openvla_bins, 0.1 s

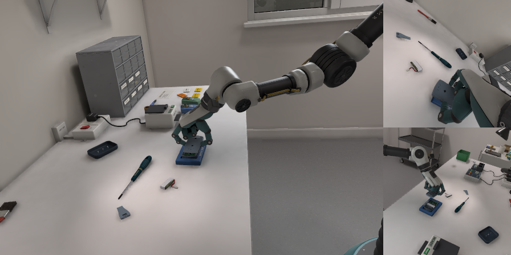R 7 58 891, 10 90 43, -97 -2 25, 28, tips 16 18 107, 16 78 108, 6 45 63, -10 43 56, -22 41 51. Camera 1249, -9 -90 -43

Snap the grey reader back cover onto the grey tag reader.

125 125 136 128 127 127 36 128 128 128 128 128 128 128 128 128 128 128 128 128 128 128
